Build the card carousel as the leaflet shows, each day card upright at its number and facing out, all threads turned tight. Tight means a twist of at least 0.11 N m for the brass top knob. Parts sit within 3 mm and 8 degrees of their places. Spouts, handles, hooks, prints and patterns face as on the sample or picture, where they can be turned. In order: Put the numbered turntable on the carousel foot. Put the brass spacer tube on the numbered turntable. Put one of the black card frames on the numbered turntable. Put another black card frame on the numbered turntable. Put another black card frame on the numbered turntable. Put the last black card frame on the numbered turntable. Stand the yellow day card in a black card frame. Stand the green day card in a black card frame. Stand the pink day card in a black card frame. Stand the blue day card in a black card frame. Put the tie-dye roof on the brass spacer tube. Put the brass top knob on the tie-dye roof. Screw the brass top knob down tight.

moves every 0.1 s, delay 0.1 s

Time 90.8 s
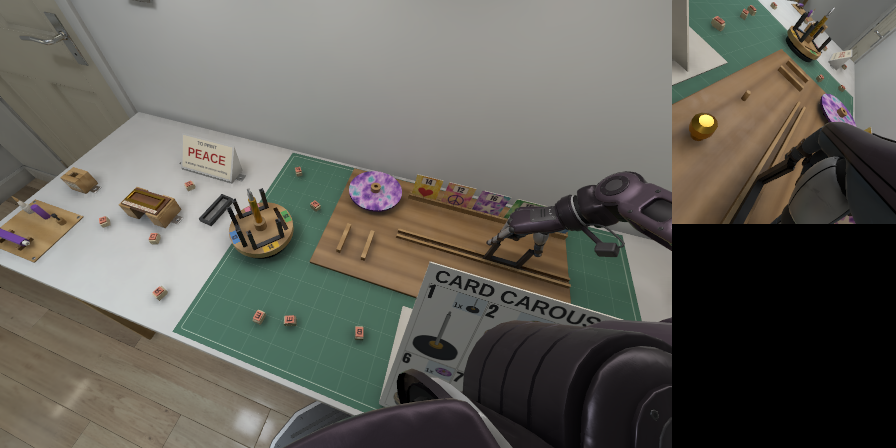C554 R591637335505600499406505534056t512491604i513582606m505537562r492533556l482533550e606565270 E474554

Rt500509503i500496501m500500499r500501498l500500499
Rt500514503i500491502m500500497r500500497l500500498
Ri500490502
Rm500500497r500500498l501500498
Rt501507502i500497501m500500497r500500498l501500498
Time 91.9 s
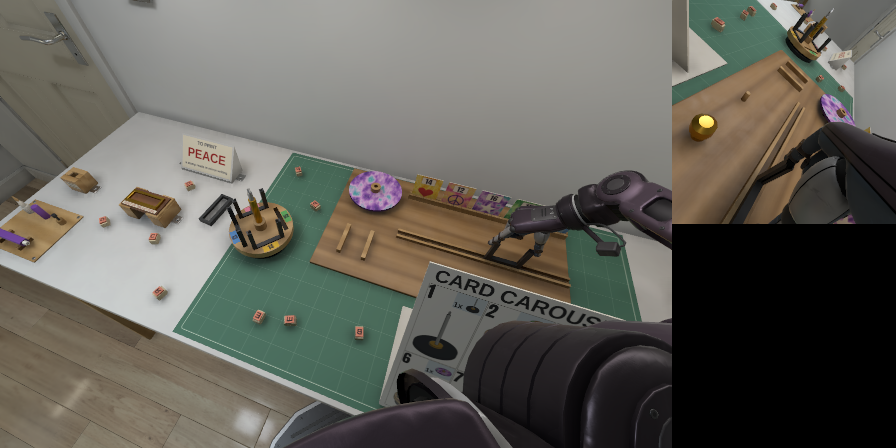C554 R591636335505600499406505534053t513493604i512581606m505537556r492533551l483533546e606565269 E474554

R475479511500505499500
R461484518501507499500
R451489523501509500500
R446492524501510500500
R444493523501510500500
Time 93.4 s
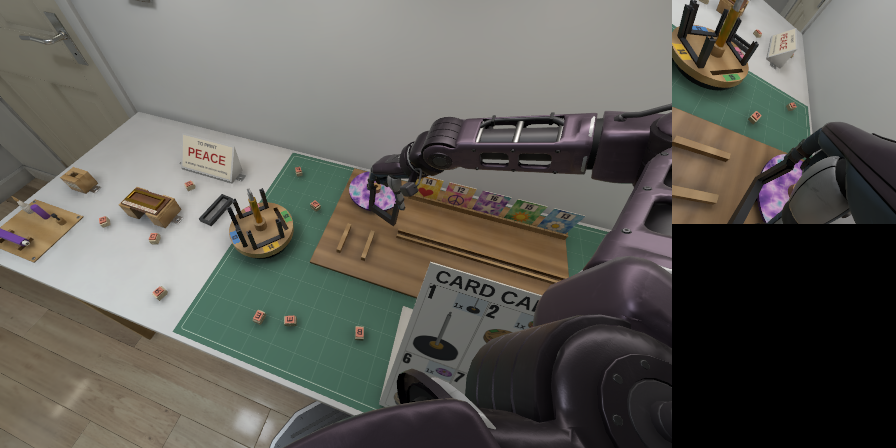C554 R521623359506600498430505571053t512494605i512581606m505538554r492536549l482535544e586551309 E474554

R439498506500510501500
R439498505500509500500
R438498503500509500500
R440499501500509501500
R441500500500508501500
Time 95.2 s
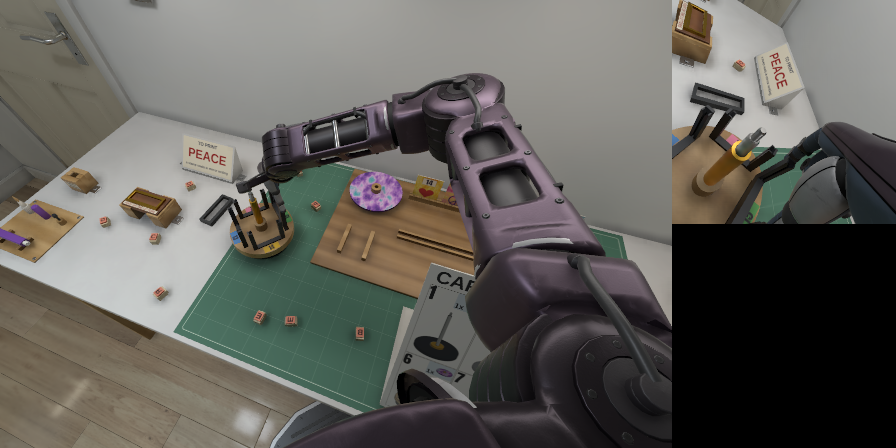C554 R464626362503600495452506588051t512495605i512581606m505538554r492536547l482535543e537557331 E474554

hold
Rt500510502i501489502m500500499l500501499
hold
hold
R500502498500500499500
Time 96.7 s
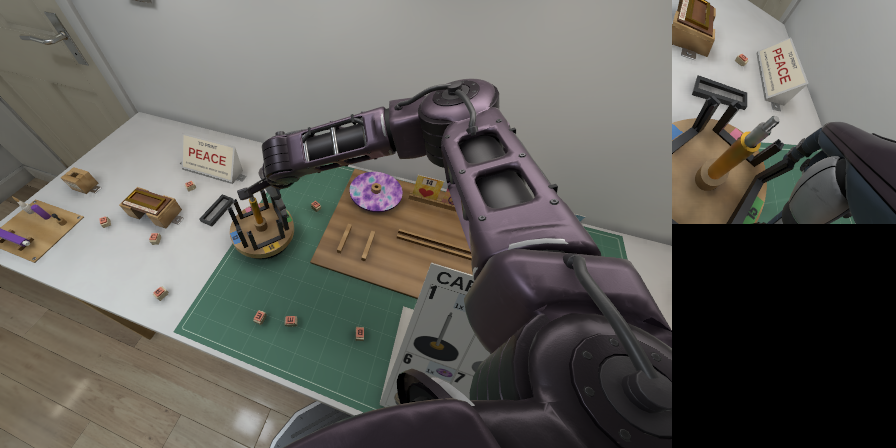C554 R464629361504600496452506588052t512495605i513580606m505538553r492536547l481536543e536559331 E474554

R500502498
R501504498500500501500
R501506499
R501506499500501501500
hold
R499501498
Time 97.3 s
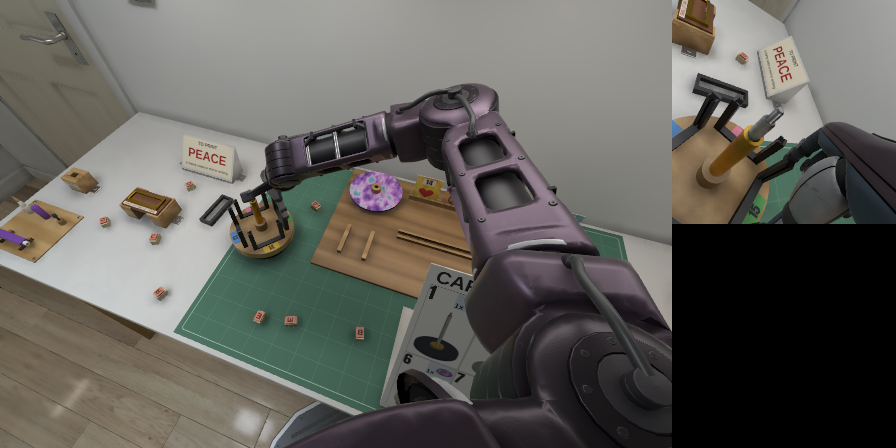C554 R465632361503600496453505588052t512495605i513580606m505538553r492536547l481536543e537560331 E474554

hold
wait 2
Rt501505501i500495501
Rt500501500i500499500
Rt500498499i500502499
Rt499497499i500503499
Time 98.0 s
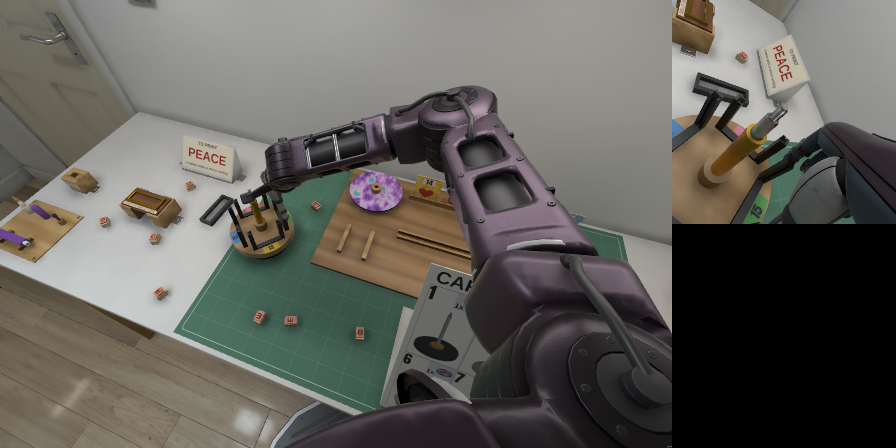C554 R465632361503600496453505588053t513494605i513581606m505538553r492536547l481536543e536561330 E474554

Rt500497499
Ri500503500m500500502r500500501l500500501
Rt500498500i500503499m500500505r500498503l500499503
Ri500503499m500498506r500498506l501498504
Rt500499500i500503499m500499506r500499503l501498505
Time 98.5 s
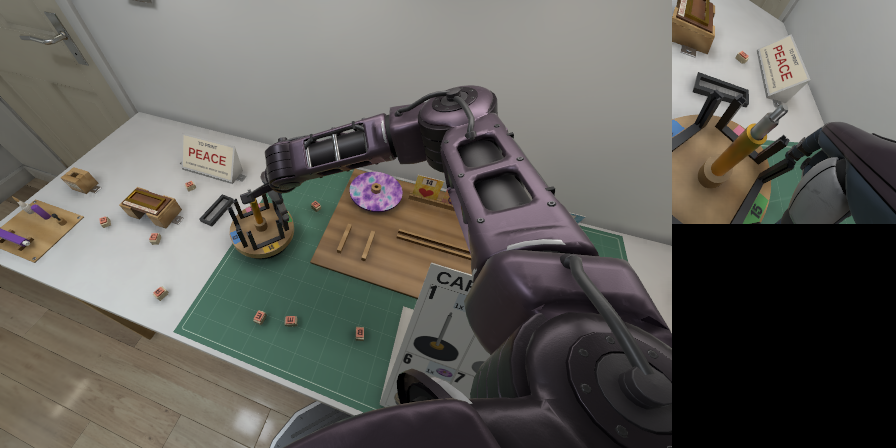C554 R465632361503600496453505588058t512490603i513584605m505537556r492535549l481535544e536561331 E474554

Ri500505499r500500502
R500497499r500500502l500499502
R500489499m500500502l500500501
R500482499l500500501
R499479499r500500502l500500501
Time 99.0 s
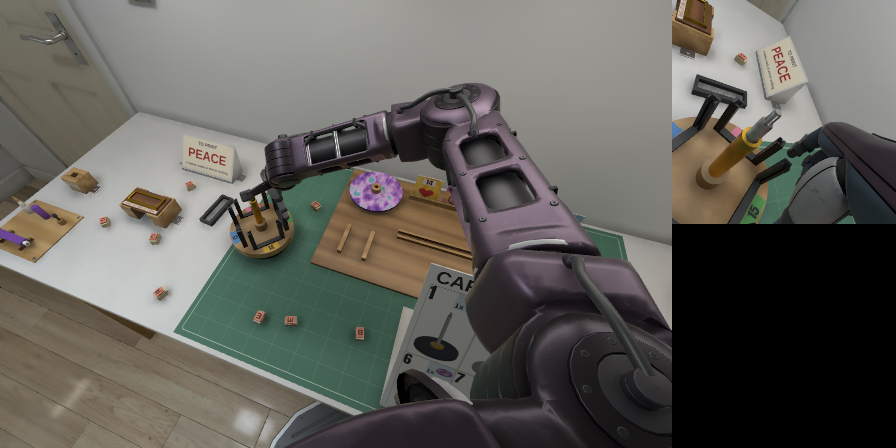C554 R465630361503600496453505588060t512490603i513589604m505536561r492534553l482533549e537560331 E474554

R499482498
R500489499
Rr500499501
hold
hold
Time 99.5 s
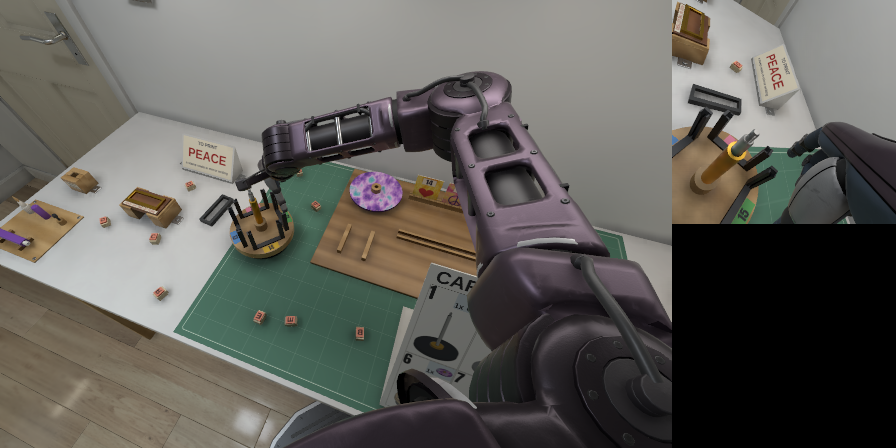C554 R465624361503600496453505588061t512490603i513589604m505536562r492534556l482533550e538557331 E474554

hold
Ri501500500m499501507
Ri504500500m499506523
Ri506500501m499528539
Rm501548534
Ri502498501m501547519
Ri501500500m500523504
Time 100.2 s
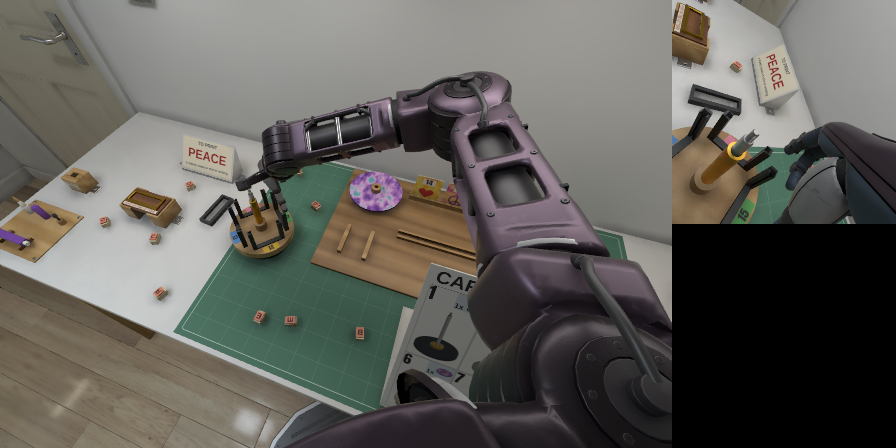C554 R465624361503600496453505588078t512490603i519589604m505571605r492533556l482533550e538557331 E474554

Rm500511500
hold
R502499499t500509501i501488501m500491499
R508496500500503500500t500511501i500485501m500489499e506494500
R519494503499507500500t500514501i500487501m500489500
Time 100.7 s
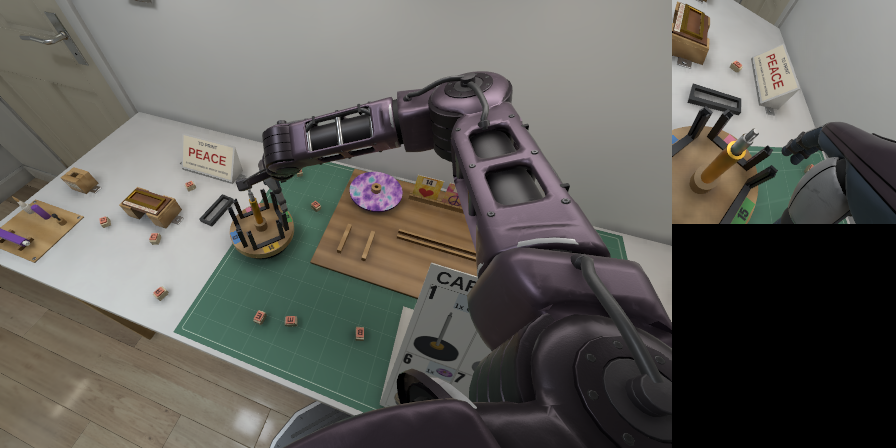C554 R466624361503600496453505588075t513494604i520582605m505582605r492533556l482533550e538557331 E474554

R536495506498512500500t500512500i500489500m500488500
R550496509498516500500t500512500i500489500m500488500
R559497511498518500500t500512500i500490500m500488500
R561497511499519499500t500511500i500488500m500488500e540496489
R561498511499518499500t500510500i500495500m500495500e539494487
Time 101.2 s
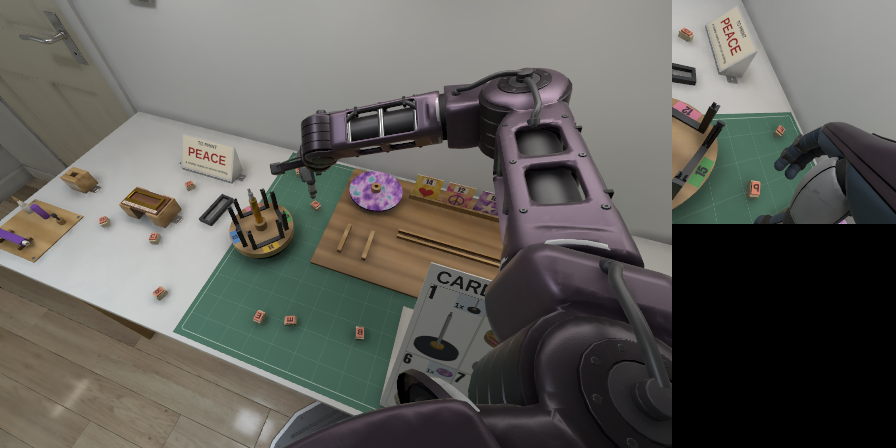C554 R486622366501600492475508597039t512513605i520564606m505564605r492533556l482533550e552554329 E474554

R560498511500517499500t500503500i500494500m500495500
R562500511500517500500t500503500m500497500
R561500511501516500500t500502499i500497499m500498499
R560501511501515499500t501513497i499493498m500494498r500501498l501500499
R560501512502515499500t500503499i500498499m500498499r500501500l501500500
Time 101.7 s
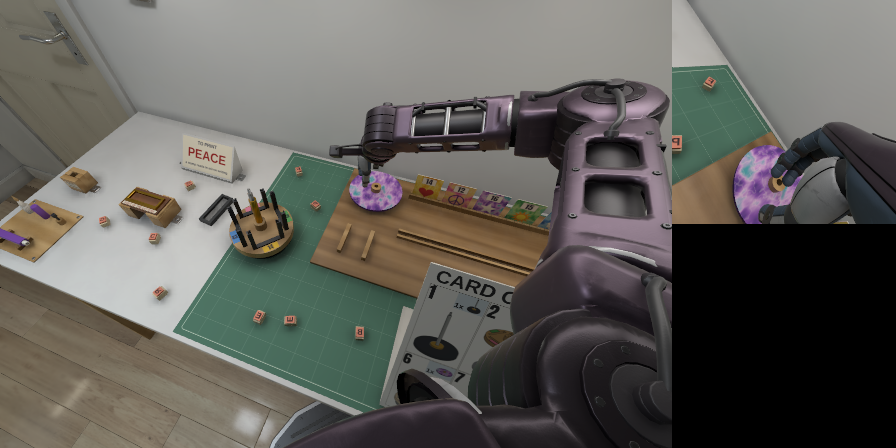C554 R519622372499600493506507600020t513523604i519555605m505556604r492534555l482533549e574554319 E474554

R561502512502515499500t501509498i500496499m500495499r500500498l500500499e527498481
R560503512503513499500t500495501i501504501m500502501r500500501l500500501
R559503511503512498500
R556504510504511498500
R548503509504510498500
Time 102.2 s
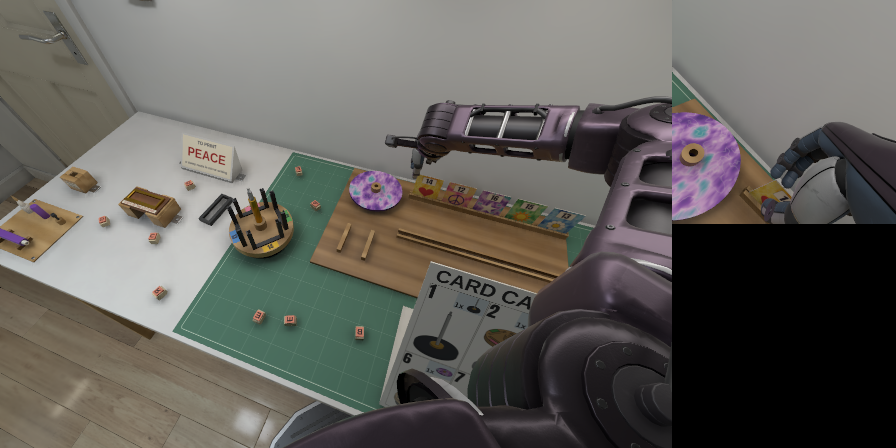C554 R546623378499600497527504596020t513523604i520556605m505556605r492534555l482533550e584553311 E474554

R534505507503507499500
R517511503
R505514501
hold
hold
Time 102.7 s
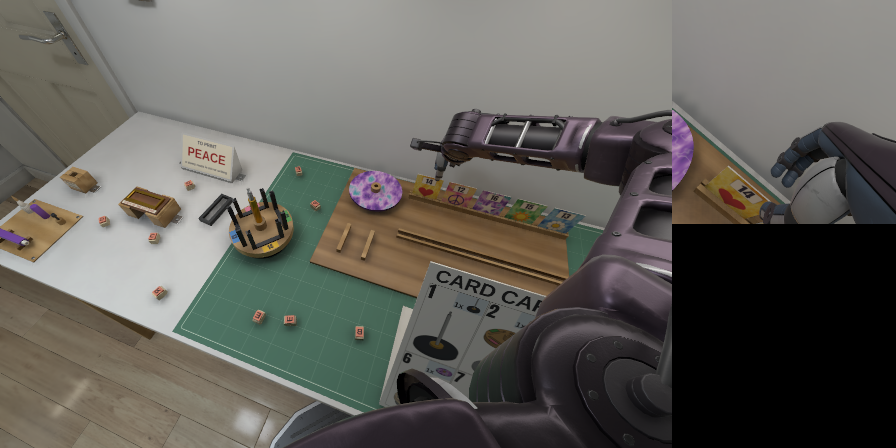C554 R558627381500600500534500594022t513522604i520557605m505556605r492534556l482533550e587555308 E474554

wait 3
R499500499
hold
hold
R499499499
hold
hold
R499506500t500504500i500495500m500496500
R498514500
R498519499i500495500m500496500
R499517499t500503500i500495500m500496500
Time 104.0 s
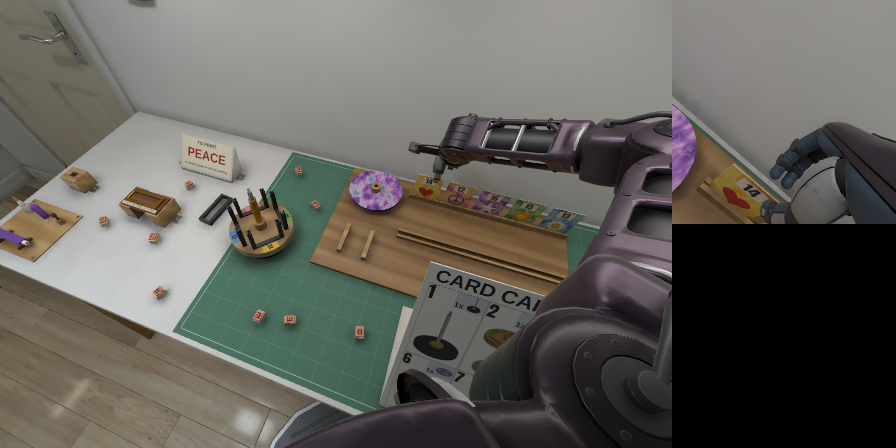C554 R558630381500600500534500594016t513524604i520553605m505554605r492534556l482533550e586556309 E474554

R500510499i500495500m500496500
Rt500503500i500495500m500496500
R499500499t500503500i500495500m500495500
Rt499503500i500495500m500495500
Rt499503501i500495500m500495500
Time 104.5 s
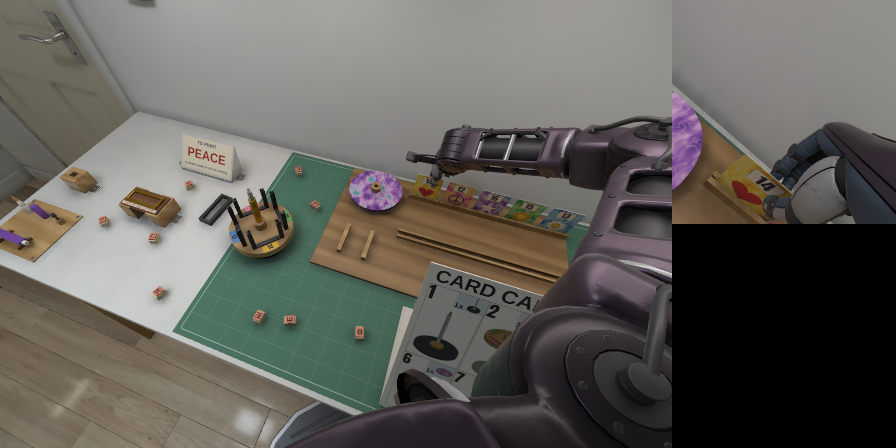C554 R558635381500600500534500594006t513528604i520546606m505548605r492534556l482533550e585558310 E474554

Rt500503500i499499499m500496500
Rt500504500i499499499m501500500
Rt500505500m500501500
Rt500505500
Rt500503499i499497499m499496499
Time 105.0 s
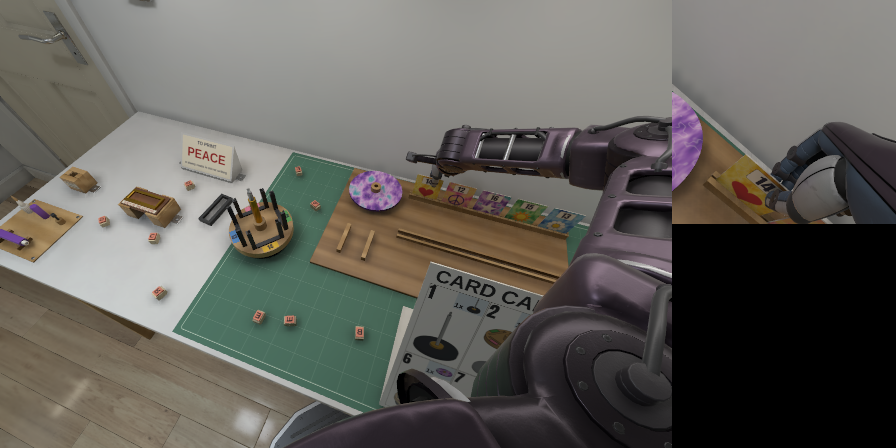C554 R558635381500600500534500594000t512533605i520545605m506545606r492534556l482533550e585558310 E474554

Rt501506497i499495498m500493497r500500497l500500498
Rt501505497
Rt501507497i499494498
R499494499i499495499m499495498r500500498l501500498
R499485499r500500498e503492498
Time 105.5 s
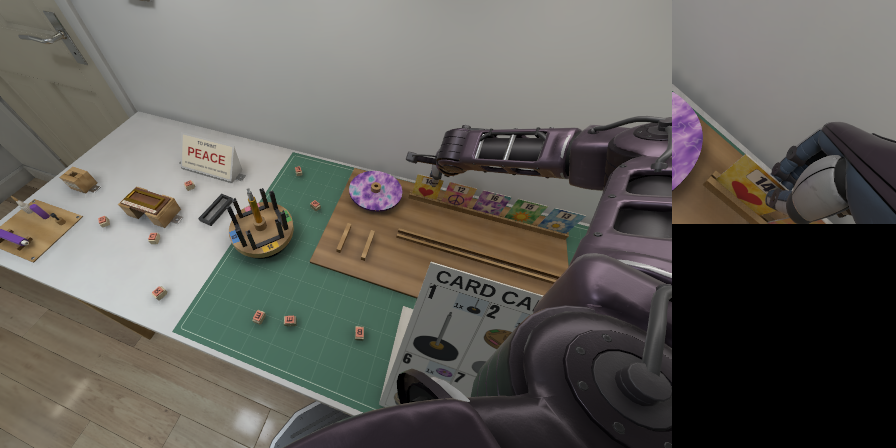C554 R558635381500600500534500594000t513533604i520543605m506543605r492534553l482533548e584558310 E474554

R496478497r500500498l501500498
R492479494500499500500
R482484488499495501500r500500498l500500498
R468488481499491501500
R455490474499488502500
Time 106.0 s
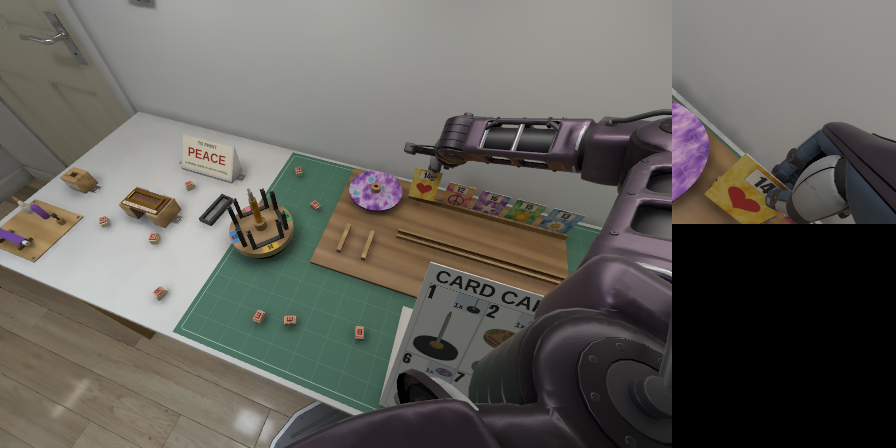C554 R553627378499600499530501595000t513533604i520543606m505543605r492534550l483533545e587555308 E474554

R448490471499487501500
R445489471499486501500r499501499l500501499
R444489472499485501500e489497511
R444489474499485502500e485495514
R443487475500485501500
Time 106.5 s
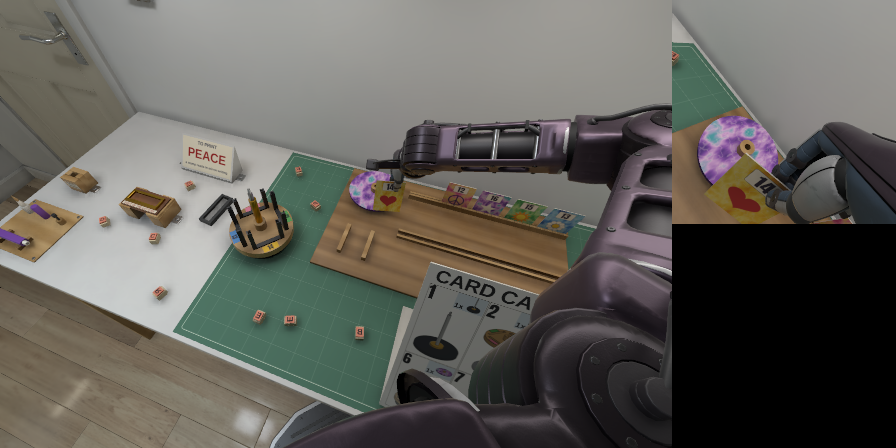C554 R528622365498600498508502600000t513533604i520543606m505543605r491535549l482534544e584554311 E474554

R442487476501486501500
R442485478502486501500
R442485480502486501500e468496521
R442484481502486500500e465494521
R442484483503486500500e460493521
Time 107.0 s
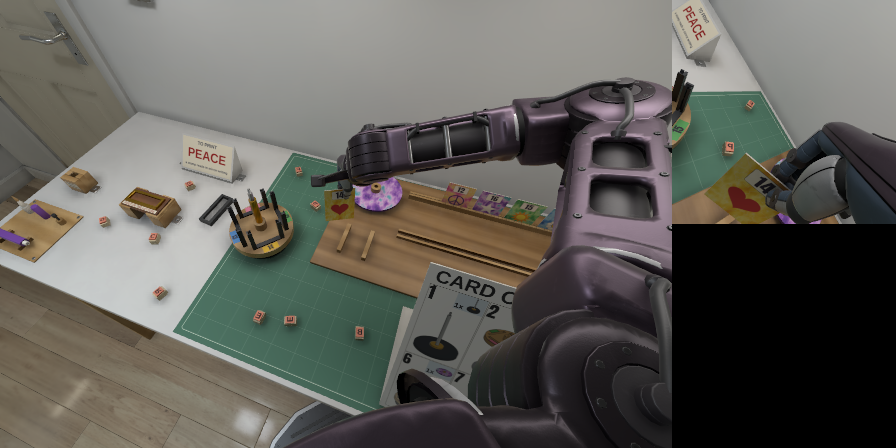C554 R500615354497600500483500599000t513533604i520543606m505543605r491535549l482534544e572553320 E474554

R441484484503486500500e458494519
R441483485504486500500
R442482486504487500500e455492513
R448484488504488501500e459491510
R458488492504491501500
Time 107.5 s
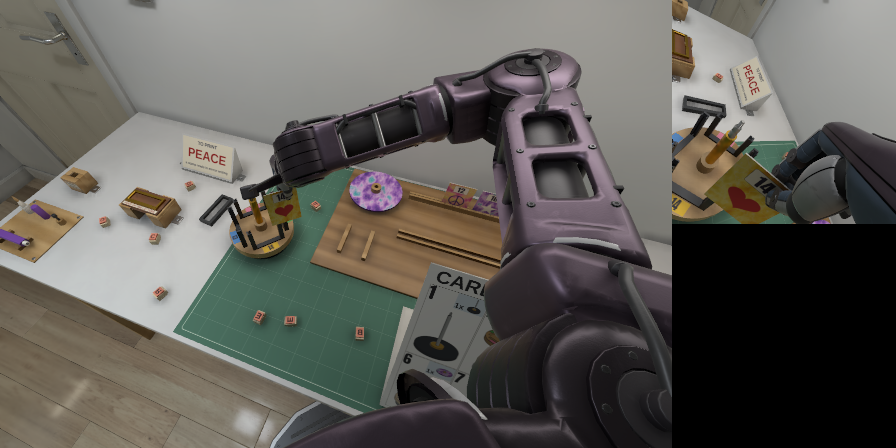C554 R472606347497600505461494592000t513533604i520543606m505543605r491535549l482534544e551548329 E474554

R472496494503494500500
R487510497502497500500
R496513498
hold
R500502499
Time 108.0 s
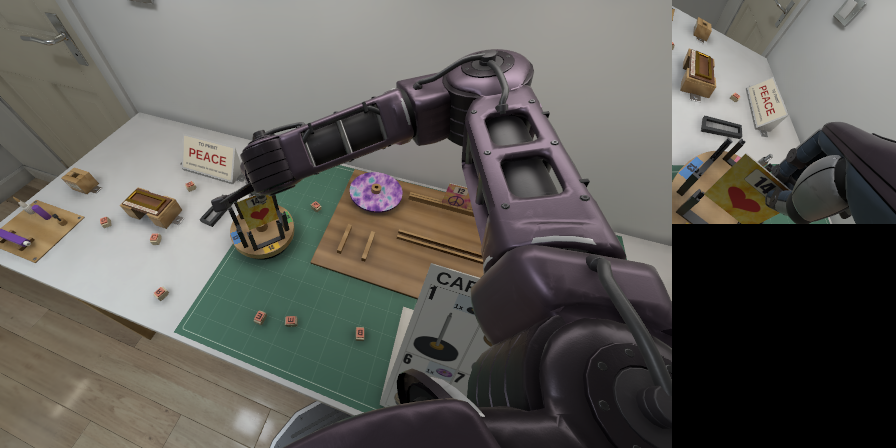C554 R462609345496600508454491589000t513533604i520543606m505543605r491535549l482534544e540551331 E474554

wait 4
R500499498
hold
hold
R500500499
hold
hold
R500500499500499501500
R499501499
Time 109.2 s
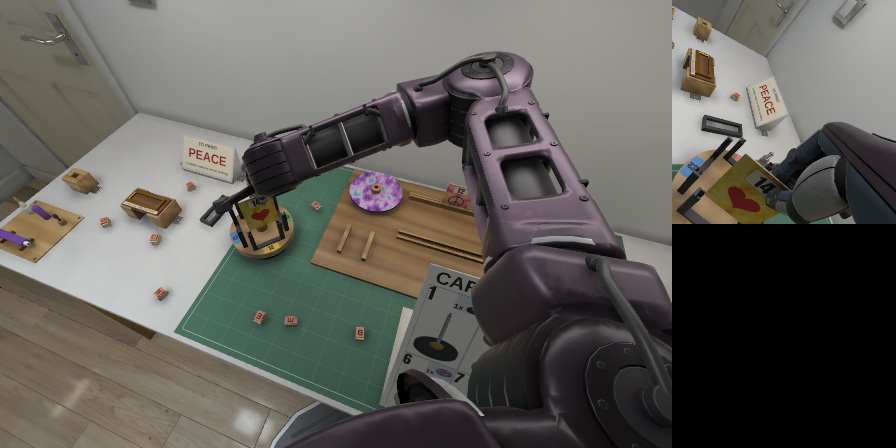C554 R462610345496600508455491589000t513533604i520543606m505543605r491535549l482534544e540551331 E474554

R499502499500499502500
R499502499501499502500
R499502499
R500503499
R500504499
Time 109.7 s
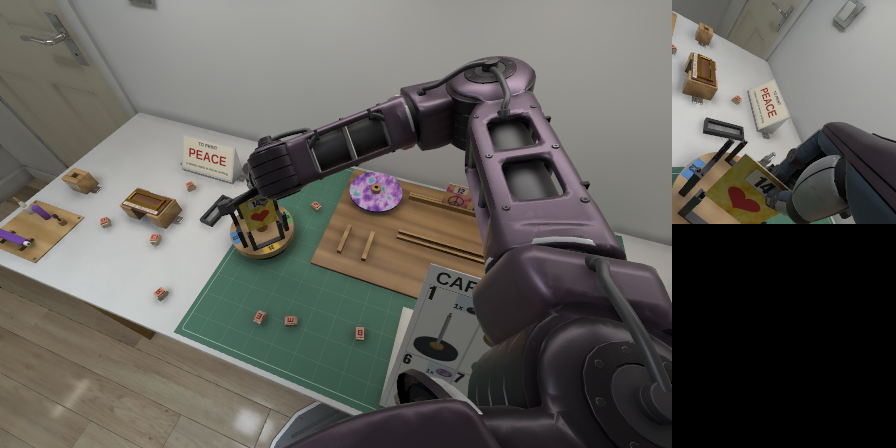C554 R462611346493599509453489588000t513533604i520543606m505543605r491535549l482534544e542552331 E474554

R500505499
R499506499
R499506498i498495498m500497499r500501499l500501500
R499504498
hold
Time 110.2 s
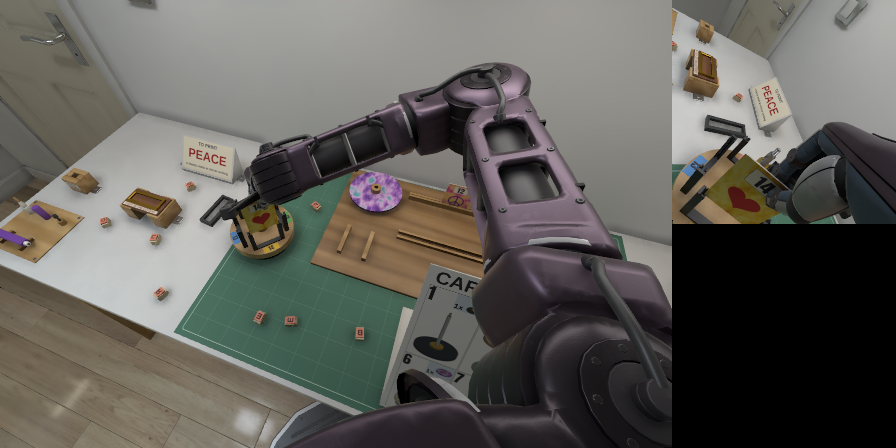C554 R462614346493599509453489588000t513533604i520543606m505543606r491535548l482534544e541554331 E474554

hold
hold
R499506499
R499514499
R499522499e497511500
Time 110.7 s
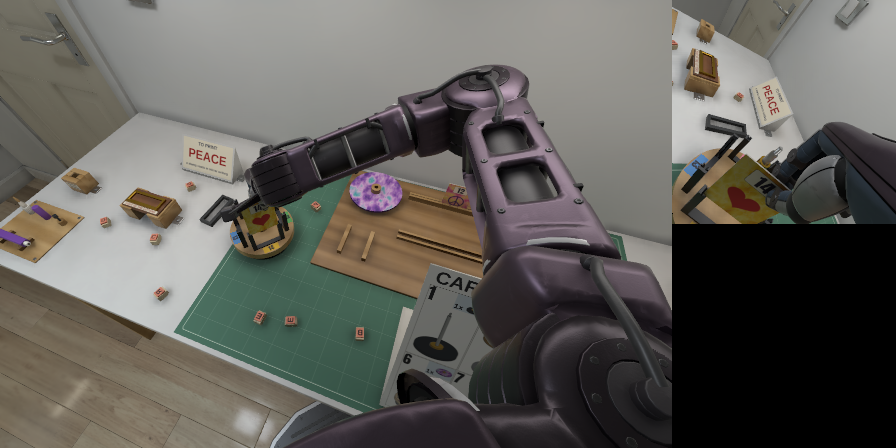C554 R462615346493599509453489588000t513533604i520542605m506543606r491535548l482535544e541555331 E474554

R499525499500501499500e494512500
R500524499e494514499
R500519498e497512499
R499511499t501507498m499496498e499505500
R499504498501500500500e499503500
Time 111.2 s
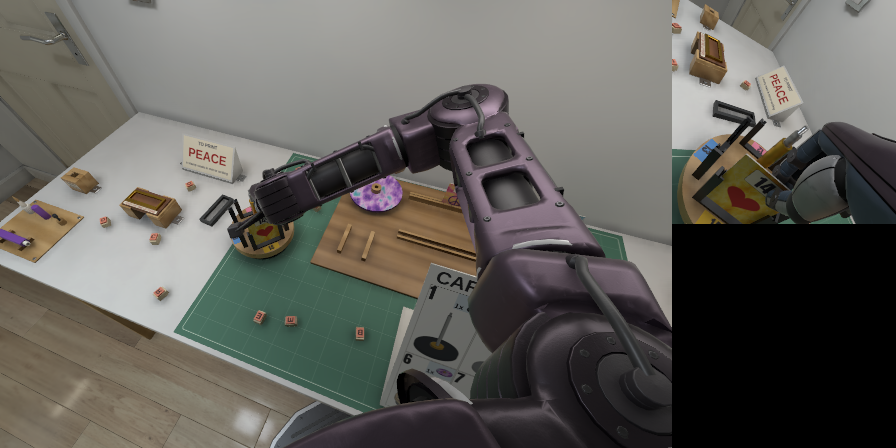C554 R462625346494599509454490588000t513533604i520542605m506543606r491535548l482535544e539561330 E474554

hold
hold
hold
Rt501504499i500498499m500498499
Rt500500499i500499500m501500500
Rt500498500i500502500m500502500
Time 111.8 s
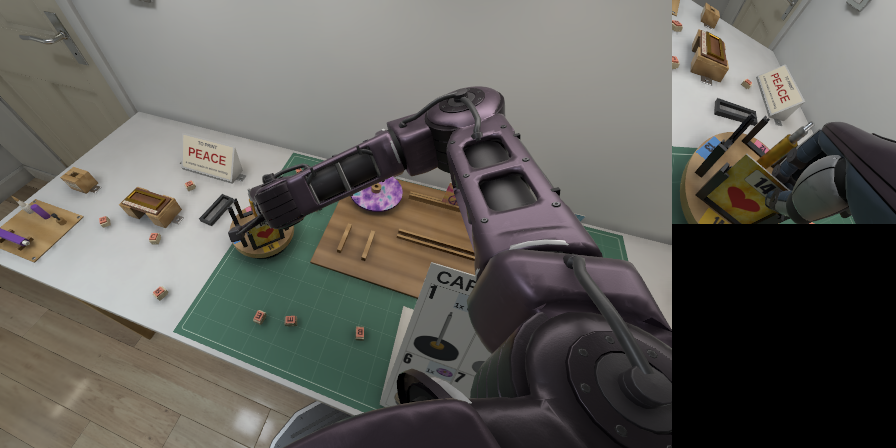C554 R462626345494599509454489588000t513532604i520543605m505543606r491535548l482535544e539561330 E474554

Rt500496500i500504500m500504500
Rt500490500i500513500m499513499r500500501l500500501
Rt500488500i501517500m500513500l500499503
Rt500494500i500512499m500509500r500499505
Ri500505499r500500504l501498504
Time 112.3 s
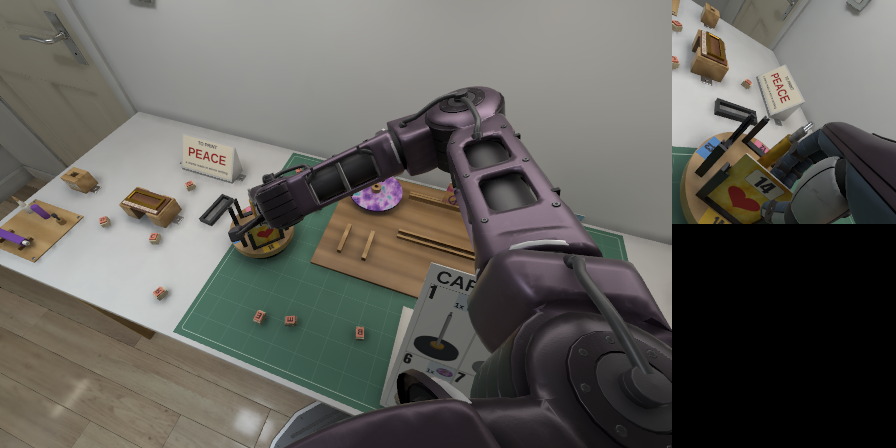C554 R462626345494599509454489588021t512521604i520555606m505555605r491535549l482534546e539561330 E474554

hold
Rt500501500i500499500r500500502l501499502
Rl500500502
hold
R500495499r500500501
R500486499
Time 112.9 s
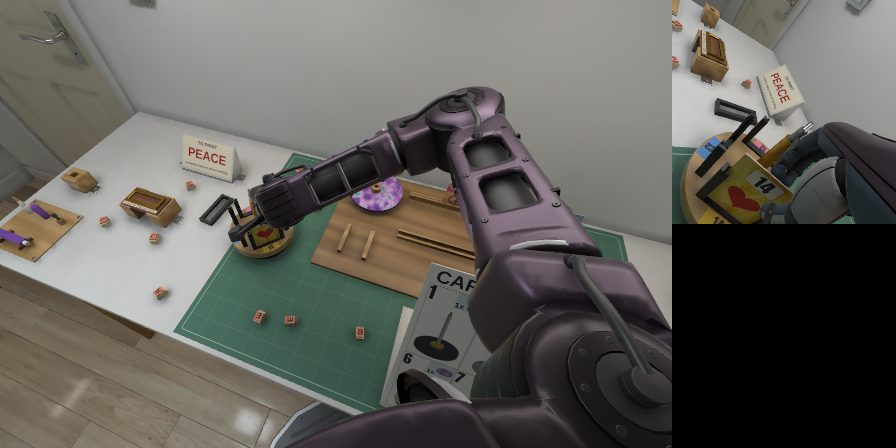C554 R462626345494599509454489588022t512522604i520556606m505557606r492535554l482533550e539561330 E474554

R504479500500501500500r500499501
R511477501500502500500
R524482505499504500500
R538490508499506500500e535490494
R549496510499507500500e543492490
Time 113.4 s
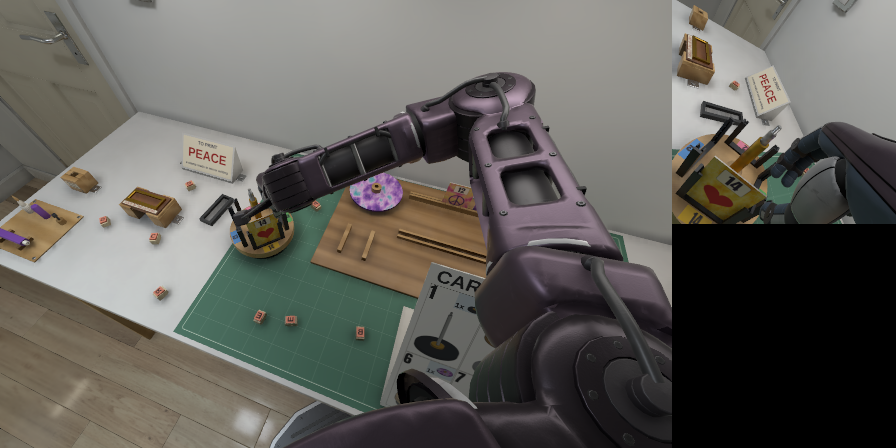C554 R469617347494599509457490590022t512522604i520556606m505557606r492534555l482533550e544556330 E474554

R556499510499508500500e550495485
R559499510498509500500e551496481
R559499510498509499500
R559499510498509499500
R560499509499509499500
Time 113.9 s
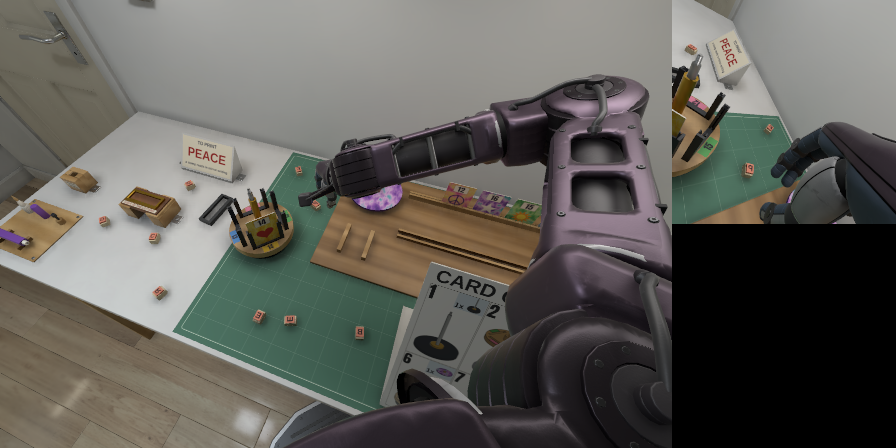C554 R496616352496600507470492595022t512522604i520556606m505557606r492534555l482533550e567553323 E474554

R560499509499510500500
R560499508499510500500
R560499508498510500500
R560499507498509499500
R560499506499509499500
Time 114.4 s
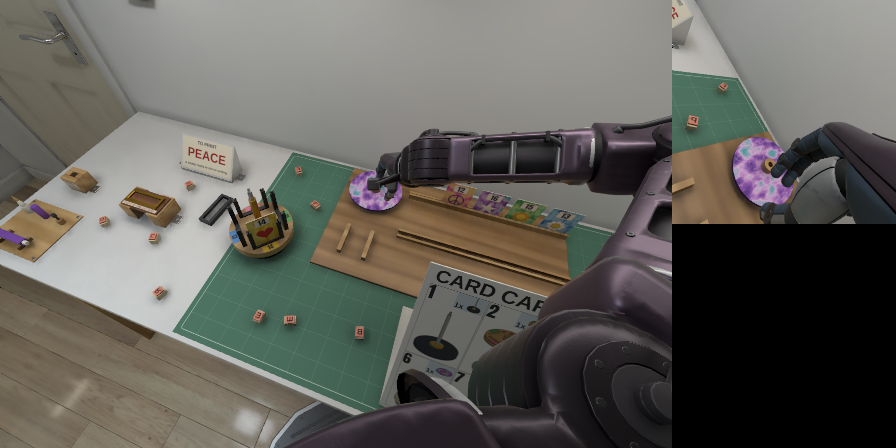C554 R526616357496600505486495599022t512522604i520556606m505557606r492534555l482533550e589554306 E474554

R560499506499510499500
R560499505499510499500
R560499505499510499500
R560499504499510500500
R560499503499510500500e512502471
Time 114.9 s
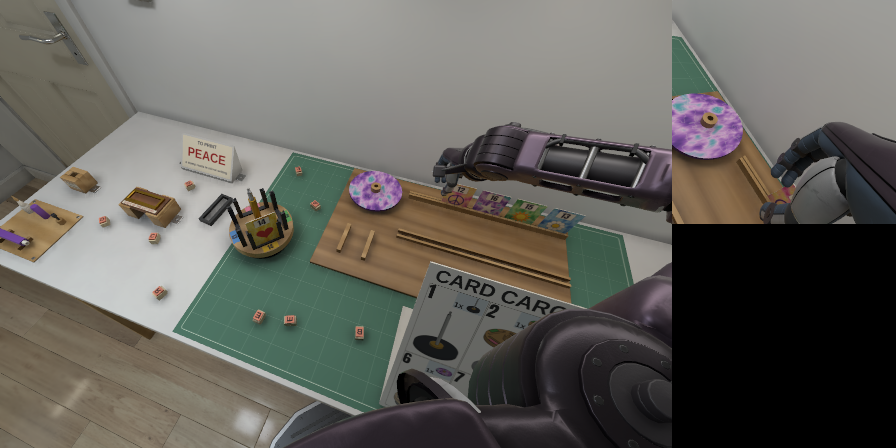C554 R556616360498600504503497600022t512522604i520556606m505557606r492534555l482533550e601554289 E474554

R561499503499510499500e510503474
R560499502499510499500e508502478
R559499502499510499500e506500482
R561500501498511499500e504501487
R560500500499511499500e503501490
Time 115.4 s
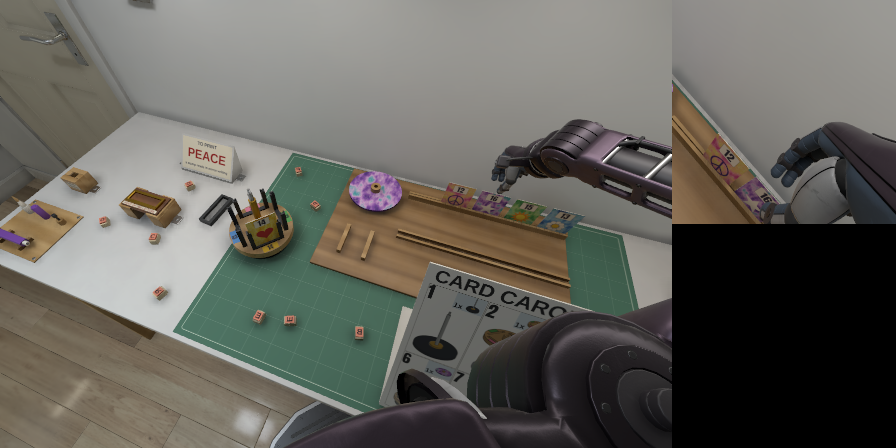C554 R590616361499600501521499598022t512522604i520556606m505557606r492534555l482533550e606555276 E474554

R559500500499510499500e502500492
R552509499499509499500e500500499
R539522499499507499500e498501507
R521530500500504499500
R509527500
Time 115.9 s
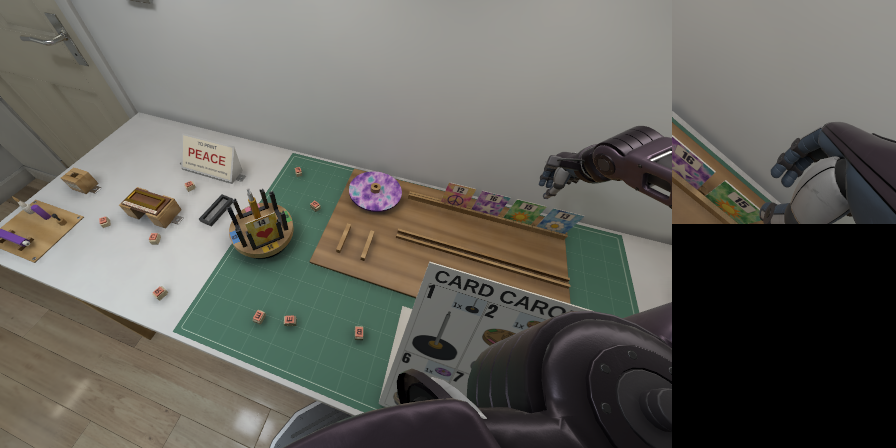C554 R611622361499600500534501594022t512522604i520556606m505557606r492534555l482533550e606555275 E474554

R501517500
R499508499
hold
R498500500
hold
R498501500t500505500i500494500m500494500
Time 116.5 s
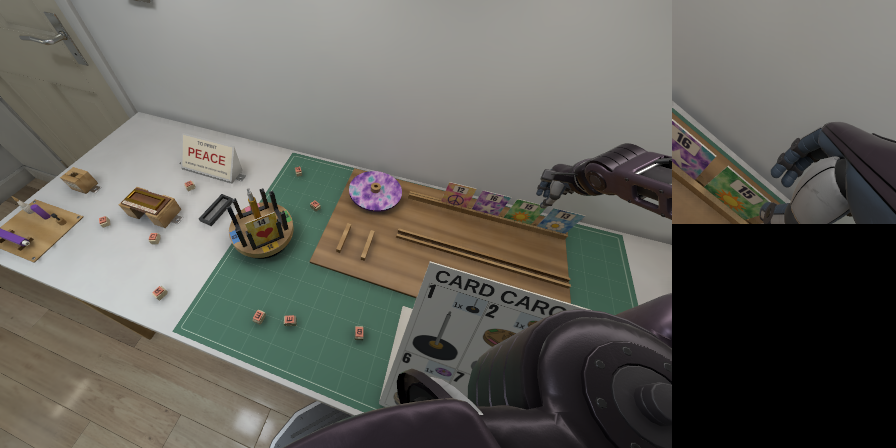C554 R613628361500600500534500594022t512522604i520556606m505557606r492534555l482533550e605555278 E474554

R497506499
R496513499i500494500m500494500
R497517499t500504500i500494500m500494500
R498517499t500504500i500494500m500494500
R498511499t500504500i500493499m500494499
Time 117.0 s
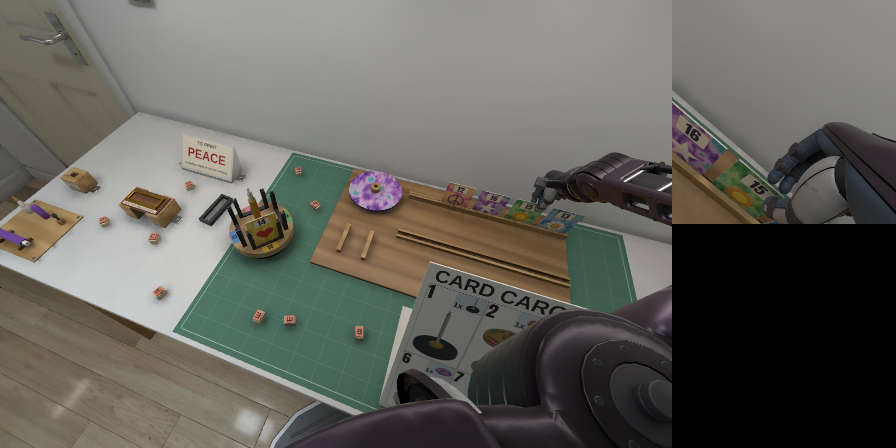C554 R612633361500600500535500594008t513528604i520548606m505548606r492534555l482533550e604555280 E474554

Rt500504500i500494499m500494499
Rt500505500
Rt500505500i499500500m500500499
Ri499500500m500501500
Rt500504499i499497499m500497499l500500499
